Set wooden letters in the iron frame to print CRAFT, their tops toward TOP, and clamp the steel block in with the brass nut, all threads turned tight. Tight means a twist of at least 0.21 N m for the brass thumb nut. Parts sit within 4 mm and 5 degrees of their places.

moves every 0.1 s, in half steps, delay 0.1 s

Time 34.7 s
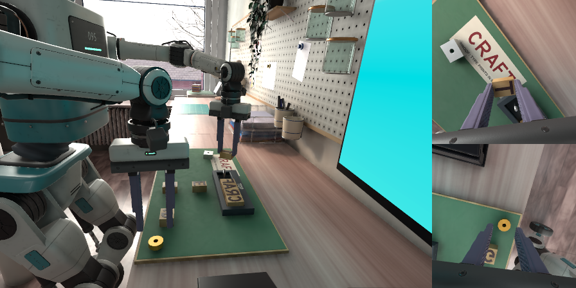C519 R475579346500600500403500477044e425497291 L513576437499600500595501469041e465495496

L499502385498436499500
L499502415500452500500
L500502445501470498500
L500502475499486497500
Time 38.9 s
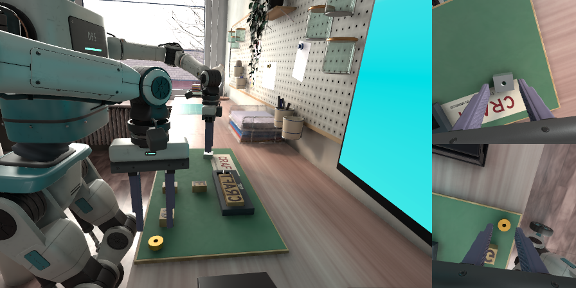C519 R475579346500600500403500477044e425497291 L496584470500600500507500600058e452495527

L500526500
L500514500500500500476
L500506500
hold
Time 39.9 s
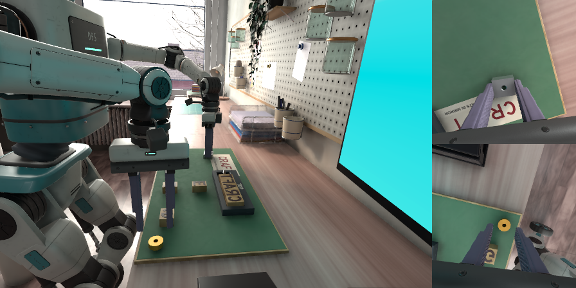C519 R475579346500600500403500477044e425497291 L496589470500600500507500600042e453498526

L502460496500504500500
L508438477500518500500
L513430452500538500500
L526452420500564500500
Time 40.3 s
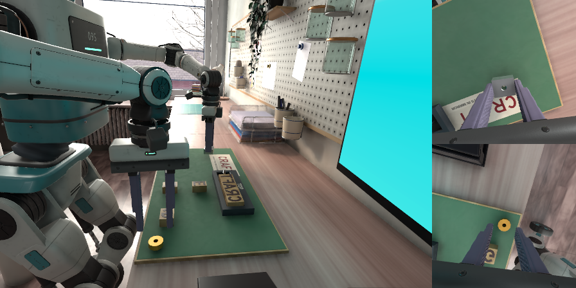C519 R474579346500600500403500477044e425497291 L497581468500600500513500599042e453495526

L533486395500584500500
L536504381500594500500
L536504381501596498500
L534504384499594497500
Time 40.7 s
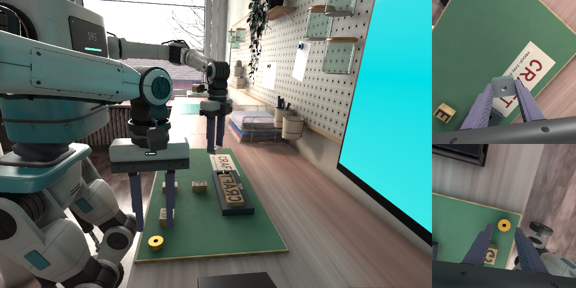C519 R475579346500600500403500477044e425497291 L503576447499600500566501576042e462494508

L532504392498588499500
L526502420498566499500
L516500450499542497500
L510500478499520497500
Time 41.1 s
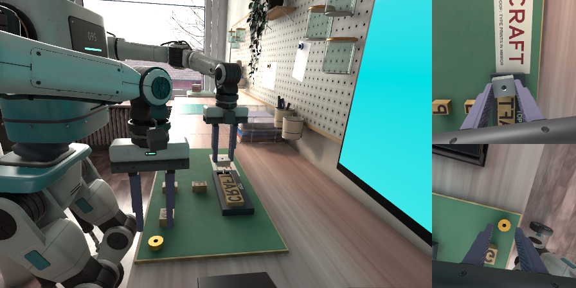C519 R475579346500600500403500477044e425497291 L509576424499600500597501523042e466497484

hold
L502500501
L499500502500500500500
L501498498
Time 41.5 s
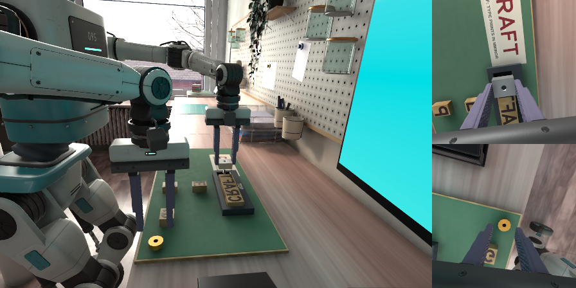C519 R475579346500600500403500477044e425497291 L510577421500600500599500514042e466497481

L502500488
L505500475
L503500470
L505500471
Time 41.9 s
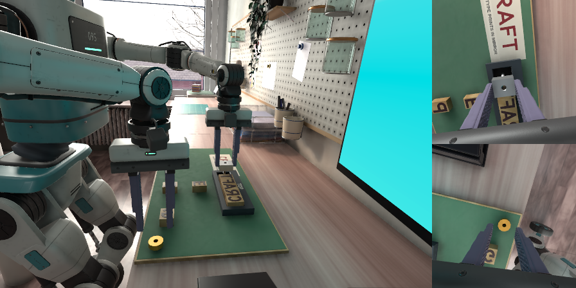C519 R475579346500600500403500477044e425497291 L511577417500600500599500514042e466498477

L503500481
hold
hold
L499498515
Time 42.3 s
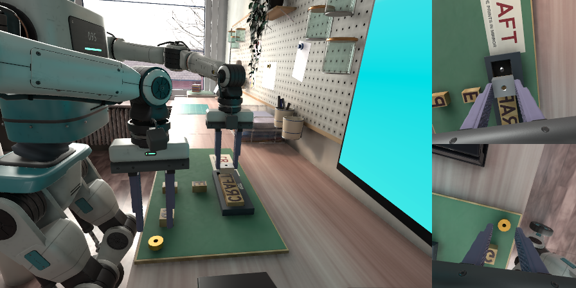C519 R475579346500600500403500477044e425497291 L511577414500600500599500514042e465498473

L496498528
L495498534
L495500529
L497500519
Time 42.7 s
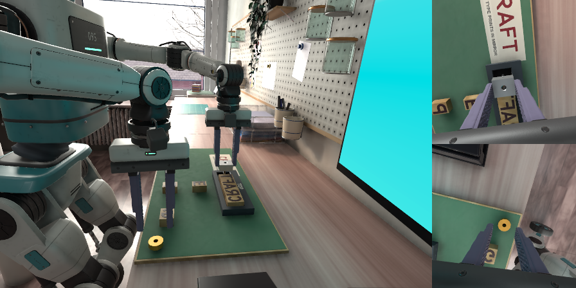C519 R475579346500600500403500477044e425497291 L511577420500600500599500514042e466498478

hold
hold
hold
L500508500
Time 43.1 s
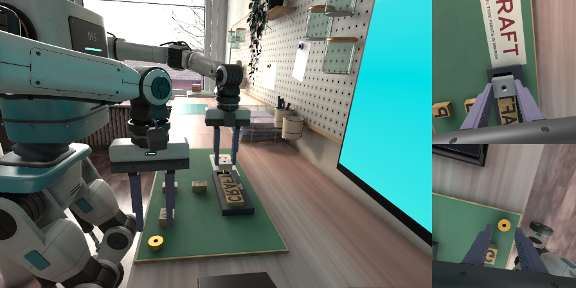C519 R475579346500600500403500477044e425497291 L511577421500600500599500514042e466497481

L500518500
L500524500
L500524500
L499524502
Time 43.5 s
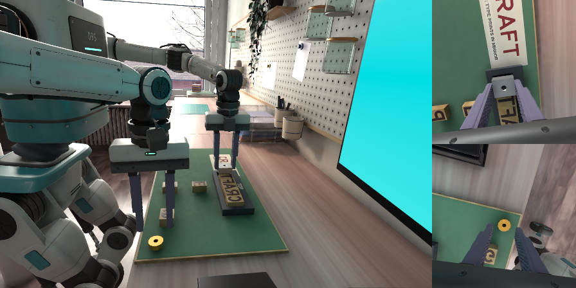C519 R475579346500600500403500477044e425497291 L511581421500600500599500514042e466499480

L500522500
L500516500
L499512502500500500516
hold
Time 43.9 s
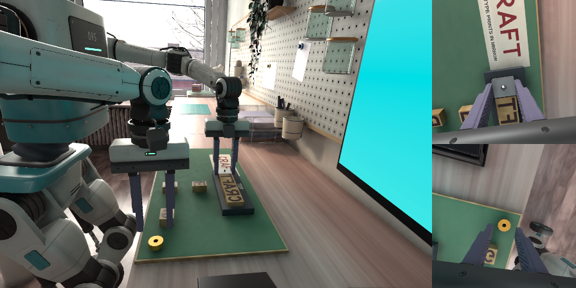C519 R475579346500600500403500477044e425497291 L510586421500600500599500514042e466502480

hold
hold
hold
hold
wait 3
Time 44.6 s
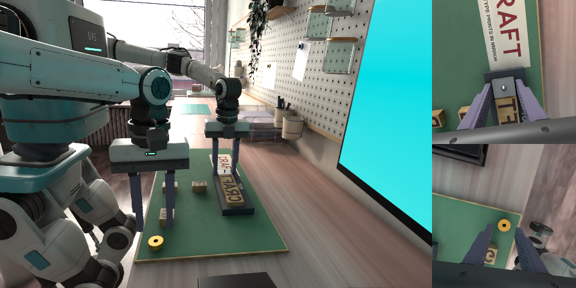C519 R475579346500600500403500477044e425497291 L510586422500600500599500514058e465502480

hold
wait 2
L501484498
L496466500
L477446505
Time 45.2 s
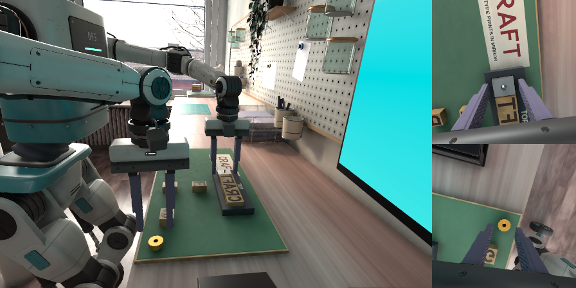C519 R475579346500600500403500477044e425497291 L510584421500600500599500514058e466502480

L453434511e503452549
Re500500500 L428434515
L410442519
L403444519
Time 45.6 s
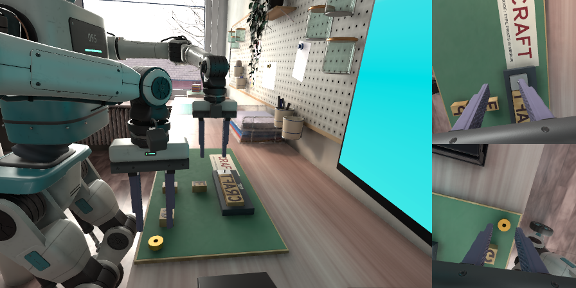C519 R475579346500600500403500477044e425498291 L498570424501600500599499514058e466492490

L400450520
L402448521
L402446521
L400446520
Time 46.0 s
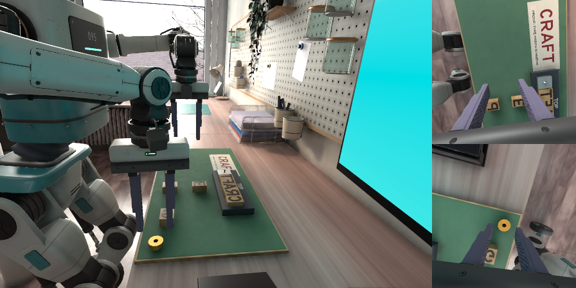C519 R474579346500600500403500477044e425497291 L477558429501600499599499514058e463483502

L400448520
L404450520
L414454519
L436466513
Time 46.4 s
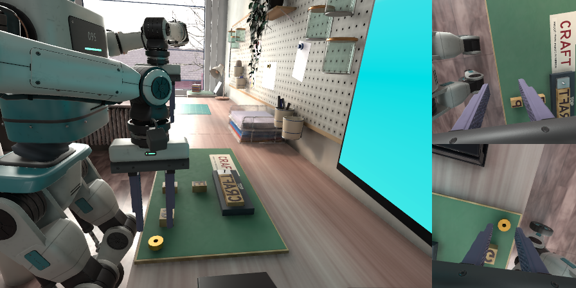C519 R474579346500600500403500477044e425497291 L456547434501600499599499514058e460476509

L459478507
L480490503
hold
hold
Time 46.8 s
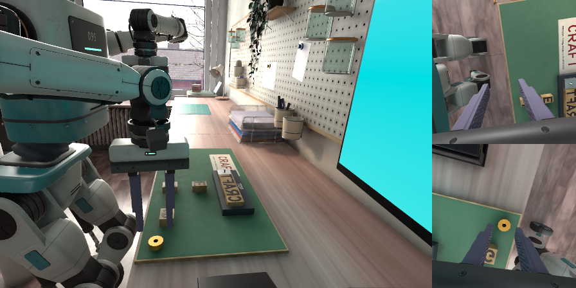C519 R474579346500600500403500477044e425497291 L449543435501600500599499514058e459473510

hold
R500520500
R500538500502502501500
R498546499 L500500500
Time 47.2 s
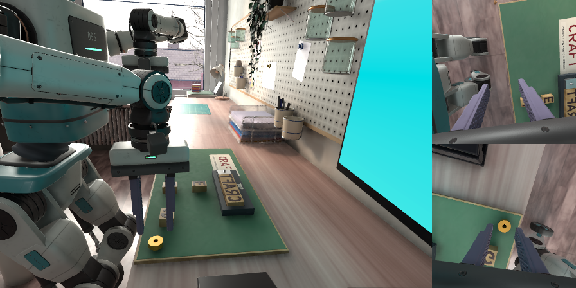C519 R474582346500600500403500478044e426498291 L449543435500600500599500514058e459473510

R500542500500502500500
R500530500
R500516500500500500477
hold
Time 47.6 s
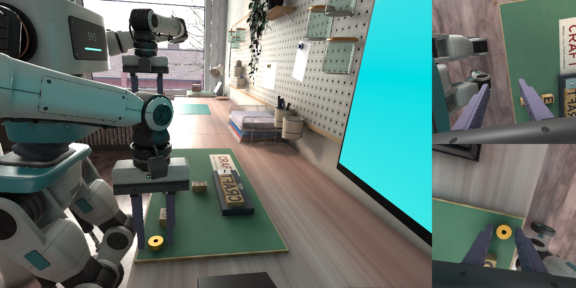C519 R474589346500600500402500479044e427500292 L449543435500600500599500514058e459473510

hold
hold
hold
hold
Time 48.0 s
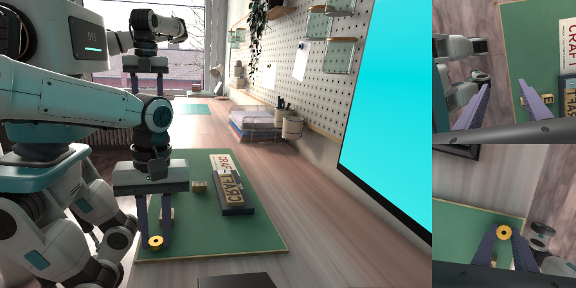C519 R474590346500600500402500479028e427501292 L449543435500600500599500514058e459473510

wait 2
R501484498500500500504
R502464501500498500500
R507442516500488500500
R517430535500474500500
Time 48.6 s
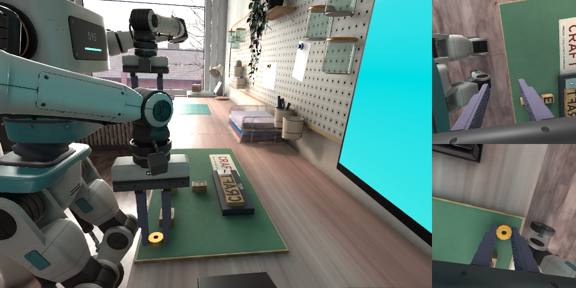C519 R475586346500600500402500478028e426500292 L449543435500600500599500514058e459473510

R530452567500452500500
R543484592500432500500
R548502604500424500500e597508572
R549504607500422500500e593504581
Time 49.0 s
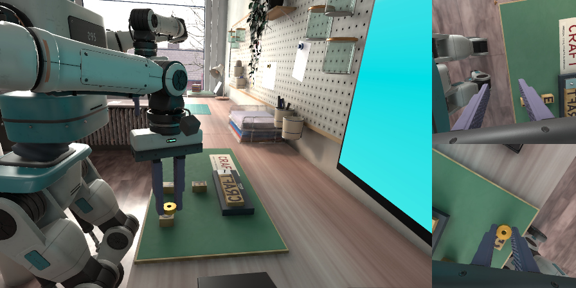C519 R481576359500600500416500446028e438499299 L449543435500600500599500514058e459473510

R549502607501422498500e580506583
R547502606501422498500e571504587
R548504604501420498500
R550502605501420498500
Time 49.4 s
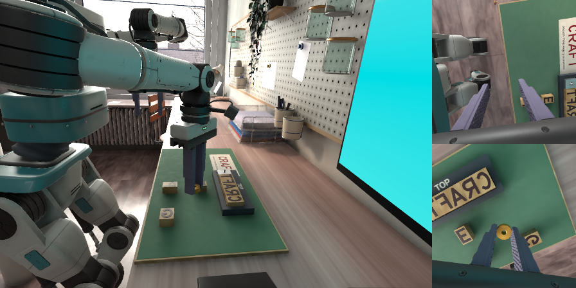C519 R492577383499600500461499408028e457500317 L449543435500600500599500514058e459473510

R550502605503422499500
R548502604503422499500
R545502600501424498500
R543502592501430498500
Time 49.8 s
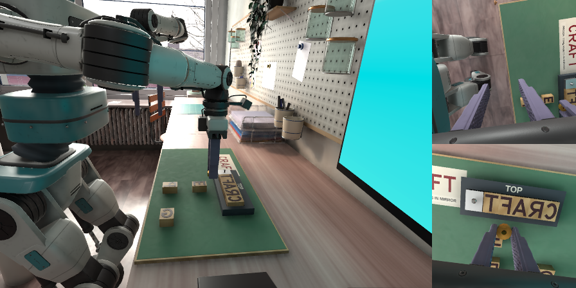C519 R503578406499600500520500402028e468501340 L449543435500600500599500514058e459473510

R533502568501448498500
R521502541502468496500
R511502517501486498500
hold
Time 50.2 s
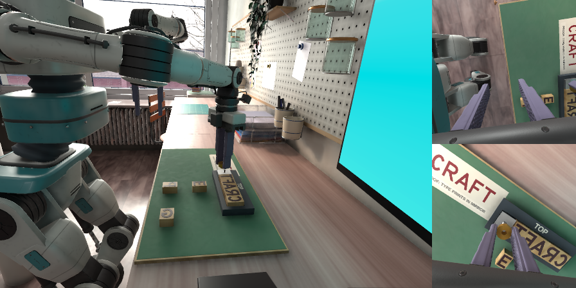C519 R510578421500600500557500418028e471501358 L449543435500600500599500514058e459473510

R500500500
R500500500501500498500
hold
hold
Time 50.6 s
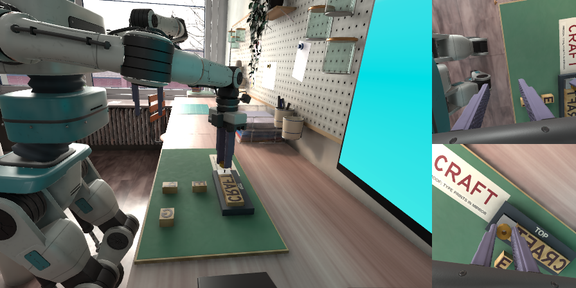C519 R510578422500600500558500419028e471502358 L449543435500600500599500514058e459473510

R503504499
R504510497
R503514499
R503514499
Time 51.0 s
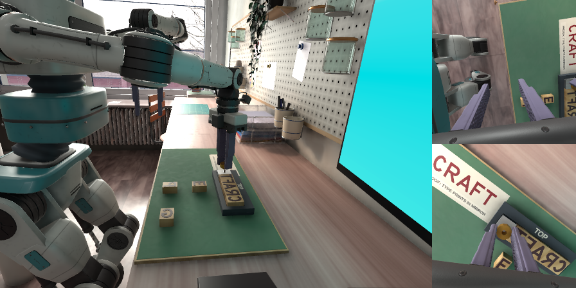C519 R511579422500600500558500419028e471502358 L449543435500600500599500514058e459473510

R500510500
hold
hold
R502502501500548500500
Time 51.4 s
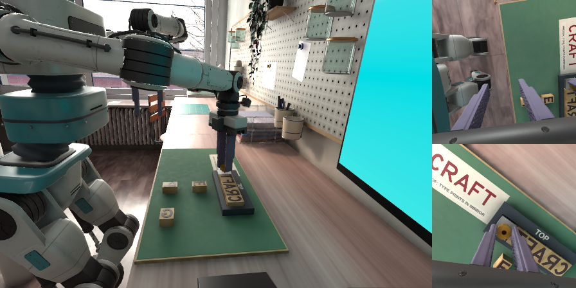C519 R511581421500600500558500419028e471503359 L449543435500600500599500514058e459473510

R502502501500596500500
R502502501500614500500 L500500500
R502502501500616500500
R502502501500618500500
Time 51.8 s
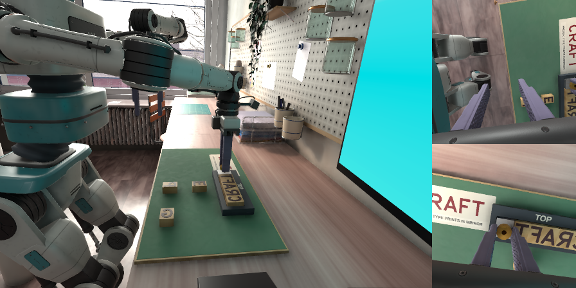C519 R511581422500600500506500400028e471504359 L448543435500600500599500514058e459473510

R502502501500618500500
R502502501500616500500
R502502501500616500500
R502502501500616500500
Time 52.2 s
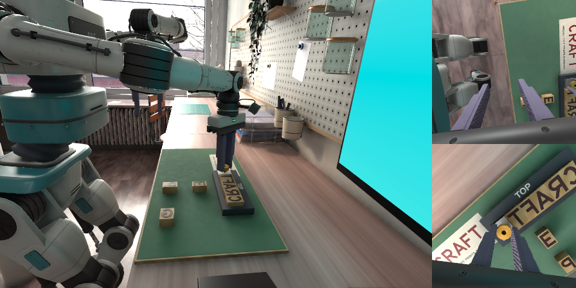C519 R511581422500600500427500432028e471505359 L448543435500600500599500514058e459473510

R502502501500616500500
R502502501499618502500
R502502501499618502500
R502502501498616499500
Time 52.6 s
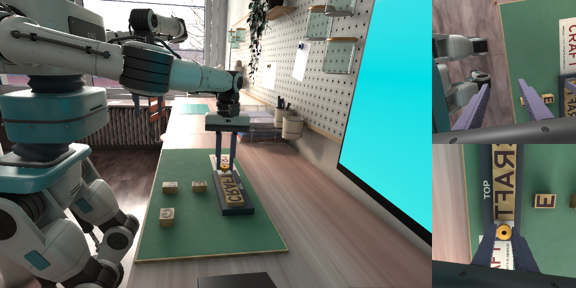C519 R511581422500600500401500512028e471506359 L448543435500600500599500514058e459473510

R503502499500616500500
R503502499500616500500
R503502499498616499500
R503502499498618499500
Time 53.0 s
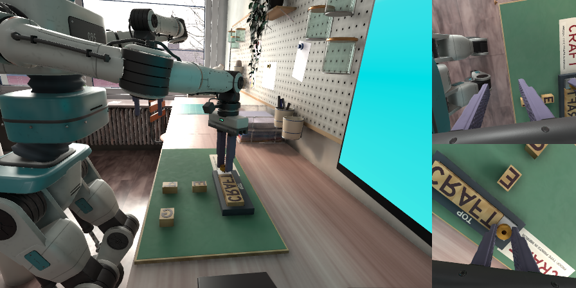C519 R511581422500600500445500584028e471507359 L448543435500600500599500514058e459473510

R503502499498618499500
R503502499498616499500
R503502499498616499500
R503502499498616499500
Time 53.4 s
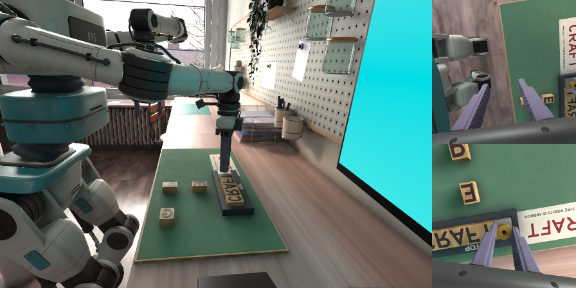C519 R511581422500600500529500596028e470508359 L448543435500600500599500514058e459473510

R503502499498616499500
R502502501500616500500
R500502500500608500512
R502502501500568500500
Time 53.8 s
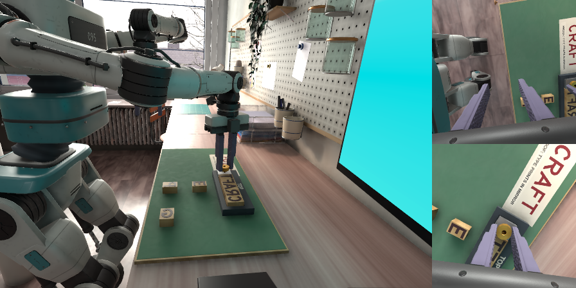C519 R511581421500600500592500539028e470510359 L448543435500600500599500514058e459473510

R502502501499526502500
hold
R500500500500492500500
R498500499500450500500
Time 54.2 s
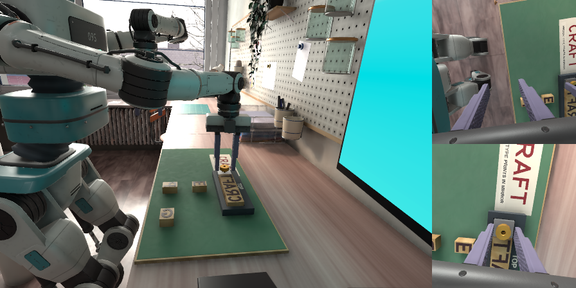C519 R511582422499600500600501509040e470511359 L449543435500600500599500514058e459473510

R500500500500408500500
R502500501500388500500
R500500500501386498500
R500500500502386501500
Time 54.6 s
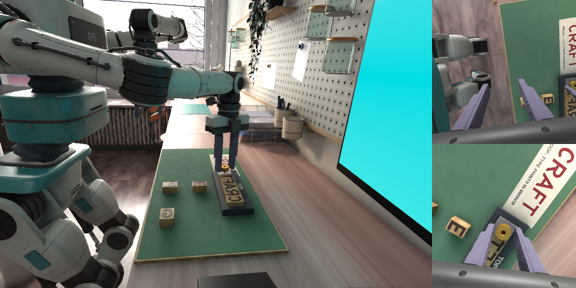C519 R511582422500600500578501562040e470510359 L449543435500600500599500514058e459473510

R500500500502384501500
R502500501500384500500
R500500500500384500500
R499500502502384501500
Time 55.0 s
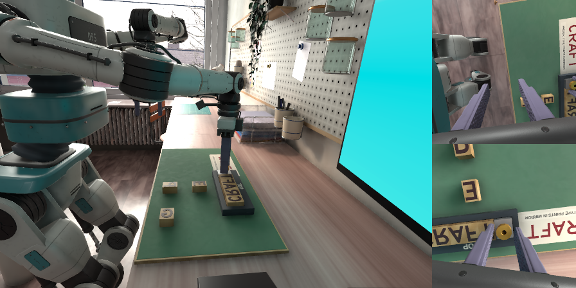C519 R511582421500600500503500600040e470508359 L449543435500600500599500514058e459473510

R500500500503386499500
R501500498501386498500
R500500500500384500500
R499500502500384500500
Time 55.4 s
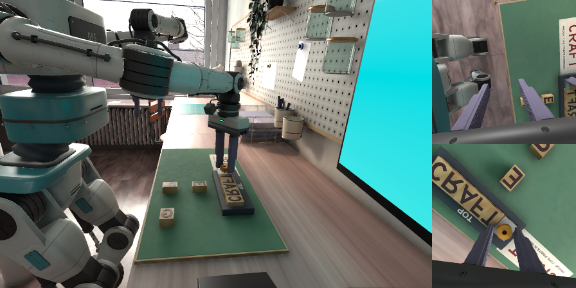C519 R511582422500600500425500566040e471506359 L449543435500600500599500514058e459473510

R500500500500386500500
R500500500500386500500
R500500500502384501500
R500500500502384501500
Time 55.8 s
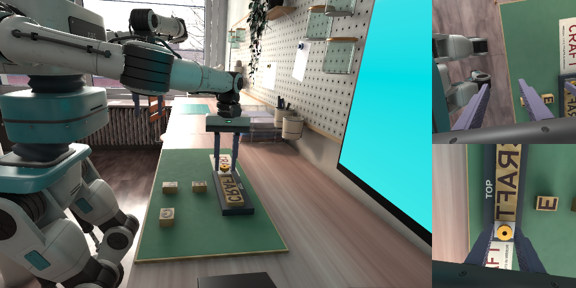C519 R511582422500600500401500485040e471505359 L449543435500600500599500514058e459473510

R500500500500386500500
R500500500500386500500
R500500500500384500500
R500500500500384500500
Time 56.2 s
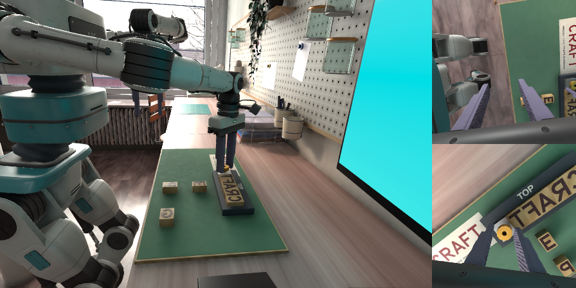C519 R511582422500600500448500415040e471504359 L449543435500600500599500514058e459473510

R498500499500386500500
R498500499500386500500
R500500500500392500481
R502500501500432500500
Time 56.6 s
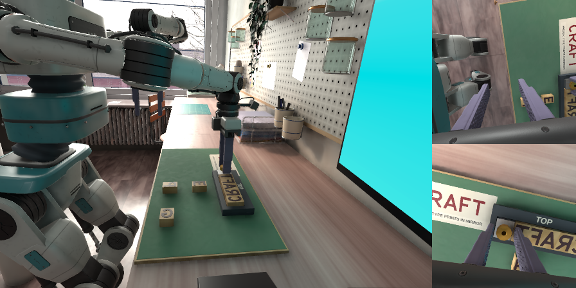C519 R511582422500600500532500405040e471503359 L449543435500600500599500514058e459473510

hold
hold
R500500500500508500500
R500500500500548500500
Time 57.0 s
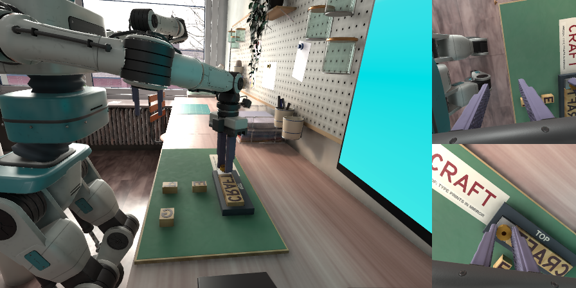C519 R511582422500600500558500419028e471503359 L449543435500600500599500514058e459473510

R500500500500592500500
R500500500500612500500
R500500500500616500500
R500500500500616500500
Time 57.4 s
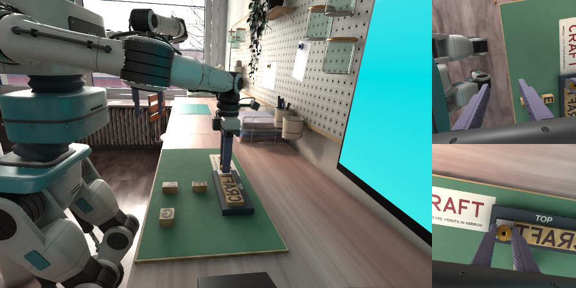C519 R511582422500600500505500400028e471503359 L449543435500600500599500514058e459473510

R500500500500614500500
R500500500500614500500
R500500500499616502500
R500500500499616502500
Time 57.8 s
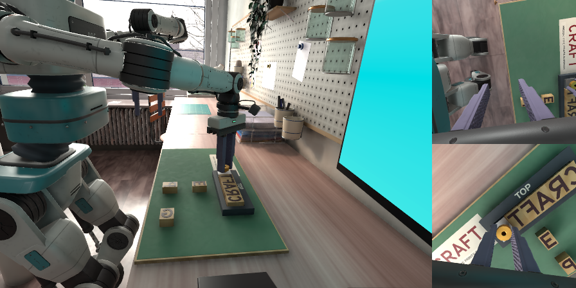C519 R511582421500600500427500432028e471504358 L449543435500600500599500514058e459473510

R501500503497616501500
R502500501500616500500
R502500501500614500500
R502500501500614500500
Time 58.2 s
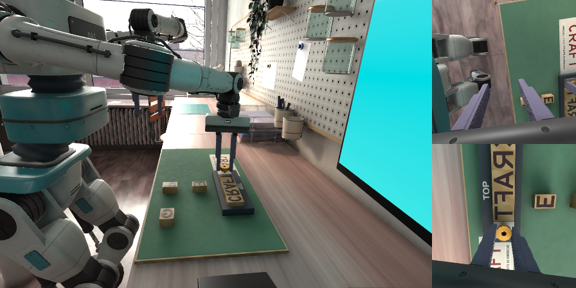C519 R511582421500600500401500513028e471505359 L448543435500600500599500514058e459473510

R502500501500616500500
R502500501500616500500
R502500501498616499500
R504500502498616499500
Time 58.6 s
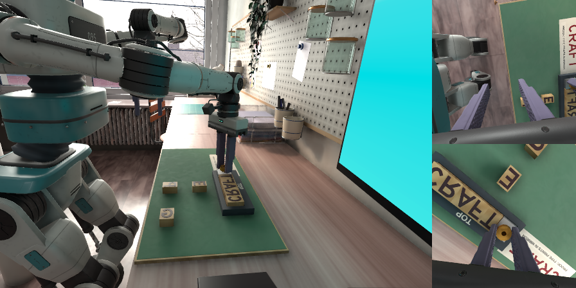C519 R511582421500600500446500584028e471507359 L448543435500600500599500514058e459473510

R504500502500616500500
R504500500498614499500
R503500499498614499500
R503500499498616499500
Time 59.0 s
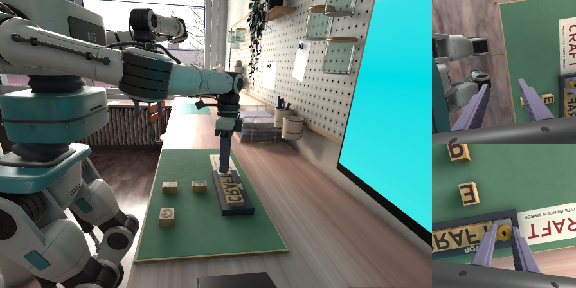C519 R511582422499600500529500596028e470508359 L448543435500600500599500514058e459473510

R503500499498616499500
R503500499498616499500
R503500499497608501512
R503500499499566502500
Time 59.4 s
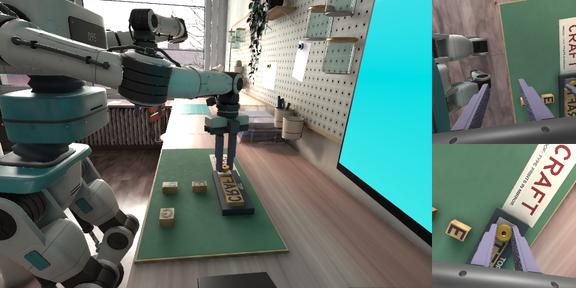C519 R511582422500600500592500539028e470510359 L449543435500600500599500514058e459473510

R503498499500524500500
hold
R498500499
hold
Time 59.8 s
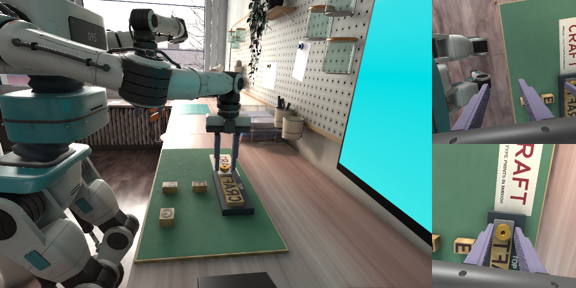C519 R511582422500600500600500509040e470510359 L449543435500600500599500514058e459473510

hold
hold
R500500500500452500500
R500500500500402500500
R500500500500386500500
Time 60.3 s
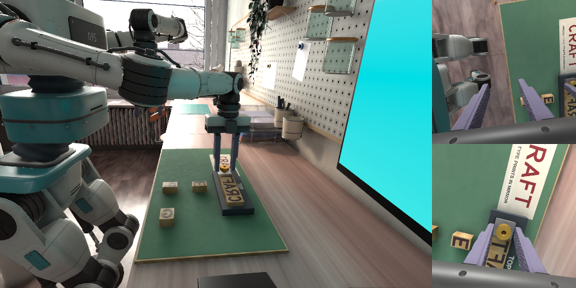C519 R511582421500600500594500534040e470510359 L449543435500600500599500514058e459473510

R500500500500386500500
R502500501500384500500
R500500500500384500500
R500500500502386501500
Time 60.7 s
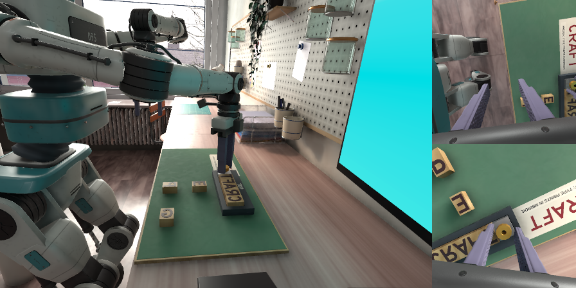C519 R511582422500600499534501594040e470508359 L449543435500600500599500514058e459473510

R500500500502386501500
R500500500501384498500
R500500500501384498500
R500500500502384501500
